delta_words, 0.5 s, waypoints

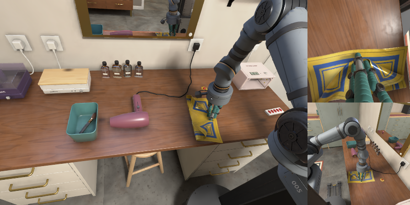R 367 627 493, 18 98 -2, 60 -12 -79, 20. Base. Camera 645, 8 74 66, 99 -11 0

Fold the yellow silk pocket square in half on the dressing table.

R right 14 near 14 tipaway 1 ccw 4 open 66 B500500500
